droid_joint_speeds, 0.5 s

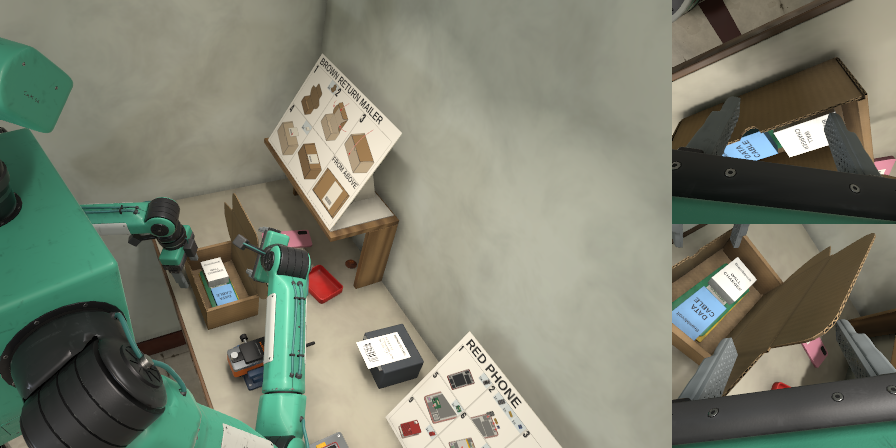R joints 30 11 -48 102 52 -63 94, 530 126 230, 18 78 -60, 58 41 71, 93. L joints -4 39 -23 121 28 -85 -10, 422 284 80, 22 -4 -97, 69 71 13, 80. Torso joints 808. Camera 46 -576 1106, 54 52 -67, 77 -63 13

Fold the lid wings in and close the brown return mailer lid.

[0.00, 0.00, 0.00, 0.00, 0.00, 0.00, 0.00, 0.16, -0.15, -0.32, 0.27, 0.11, -0.21, -0.12, 0.75, 0.16, -0.001]
